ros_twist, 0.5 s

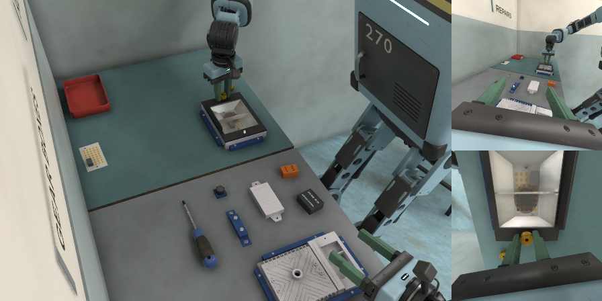R 363 -348 54, 0 1 -100, 98 20 1, 24. L 397 306 179, 25 -96 -10, -96 -24 -15, 81. Base. Camera 801 574 873, -31 -62 -72, -91 42 2

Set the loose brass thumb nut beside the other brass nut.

right_twist: {linear: {x: -0.001, y: 0.000, z: 0.000}, angular: {x: -0.02, y: -0.01, z: 2.20}}
right_gripper: {position: 0.000}
left_twist: {linear: {x: 0.013, y: -0.217, z: -0.033}, angular: {x: 0.21, y: 0.08, z: -0.09}}
left_gripper: {position: 0.030}
cmd_vel: {linear: {x: 0.000, y: 0.000}, angular: {z: 0.000}}
